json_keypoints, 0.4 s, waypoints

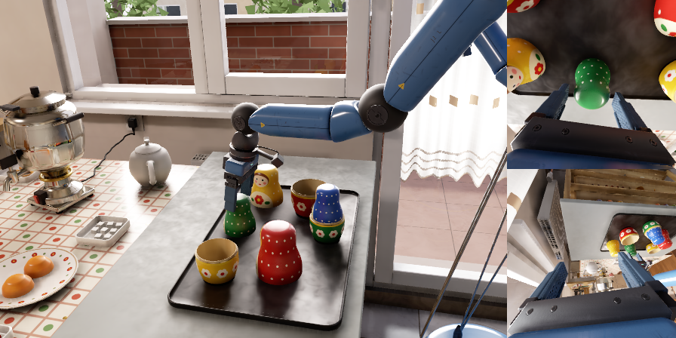R 408 -223 330, 47 39 -79, -64 77 0, 94. L 614 328 97, 17 4 -98, -25 97 0, 81. Base. Camera -122 1113 676, 59 -69 -42, -77 -63 -5
{"right": {"points": [351.2, -270.5, 424.4, 444.3, -267.2, 329.6, 371.3, -179.6, 329.6]}, "left": {"points": [592.9, 323.1, 215.4, 601.1, 376.6, 97.1, 626.0, 279.2, 97.4]}, "base": [0.0, 0.0, 0.000]}

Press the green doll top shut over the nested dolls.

{"right": {"points": [351.1, -270.4, 424.4, 444.1, -267.1, 329.6, 371.1, -179.6, 329.6]}, "left": {"points": [592.4, 322.9, 190.1, 600.7, 376.4, 71.9, 625.6, 279.0, 72.3]}, "base": [0.0, -0.1, 0.000]}
